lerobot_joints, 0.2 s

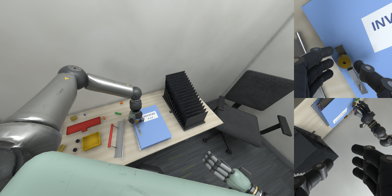R joints -15 97 -80 129 53 27 -8, 272 -277 240, 68 69 -26, -41 65 64, 32, tips 0 -26 145, 23 23 147, 0 24 147, -23 24 146. L joints 84 27 -119 97 -63 -11 -111, 471 160 86, 0 7 -100, -3 -100 -7, 34, tips 0 28 145, 23 -24 147, 0 -24 146, -23 -24 146. Torso joints 856. Base. Head 10 50. Camera 130 11 799, 63 11 -77, 17 -98 0
{"right_j1.pos": -14.6, "right_j2.pos": 96.6, "right_j3.pos": -80.3, "right_j4.pos": 128.7, "right_j5.pos": 53.3, "right_j6.pos": 27.4, "right_j7.pos": -8.4, "right_grip.pos": 25, "right_thumb_x.pos": 0.0, "right_thumb_y.pos": -25.9, "right_thumb_z.pos": 144.6, "right_index_x.pos": 23.0, "right_index_y.pos": 23.3, "right_index_z.pos": 146.7, "right_middle_x.pos": 0.0, "right_middle_y.pos": 23.5, "right_middle_z.pos": 146.6, "right_ring_x.pos": -23.0, "right_ring_y.pos": 23.8, "right_ring_z.pos": 146.3, "left_j1.pos": 84.1, "left_j2.pos": 26.5, "left_j3.pos": -119.2, "left_j4.pos": 97.2, "left_j5.pos": -62.8, "left_j6.pos": -10.6, "left_j7.pos": -111.4, "left_grip.pos": 27, "left_thumb_x.pos": 0.0, "left_thumb_y.pos": 27.6, "left_thumb_z.pos": 144.8, "left_index_x.pos": 23.0, "left_index_y.pos": -24.3, "left_index_z.pos": 146.5, "left_middle_x.pos": 0.0, "left_middle_y.pos": -23.9, "left_middle_z.pos": 146.2, "left_ring_x.pos": -23.0, "left_ring_y.pos": -23.9, "left_ring_z.pos": 146.4, "t1.pos": 856.4, "forward.pos": 0.0, "left.pos": 0.0, "turn_left.pos": 0.0, "pan.pos": 10.1, "tilt.pos": 50.0}

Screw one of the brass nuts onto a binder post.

{"right_j1.pos": -14.6, "right_j2.pos": 96.6, "right_j3.pos": -80.3, "right_j4.pos": 128.7, "right_j5.pos": 53.3, "right_j6.pos": 27.5, "right_j7.pos": -8.4, "right_grip.pos": 25, "right_thumb_x.pos": 0.0, "right_thumb_y.pos": -25.6, "right_thumb_z.pos": 144.5, "right_index_x.pos": 23.0, "right_index_y.pos": 23.1, "right_index_z.pos": 146.4, "right_middle_x.pos": 0.0, "right_middle_y.pos": 23.0, "right_middle_z.pos": 147.0, "right_ring_x.pos": -23.0, "right_ring_y.pos": 23.9, "right_ring_z.pos": 146.2, "left_j1.pos": 81.0, "left_j2.pos": 27.6, "left_j3.pos": -114.1, "left_j4.pos": 95.1, "left_j5.pos": -66.6, "left_j6.pos": -10.5, "left_j7.pos": -87.0, "left_grip.pos": 27, "left_thumb_x.pos": 0.0, "left_thumb_y.pos": 26.9, "left_thumb_z.pos": 144.8, "left_index_x.pos": 23.0, "left_index_y.pos": -23.6, "left_index_z.pos": 146.1, "left_middle_x.pos": 0.0, "left_middle_y.pos": -24.0, "left_middle_z.pos": 146.2, "left_ring_x.pos": -23.0, "left_ring_y.pos": -24.3, "left_ring_z.pos": 146.5, "t1.pos": 856.5, "forward.pos": 0.0, "left.pos": -0.1, "turn_left.pos": 0.0, "pan.pos": 10.1, "tilt.pos": 50.0}
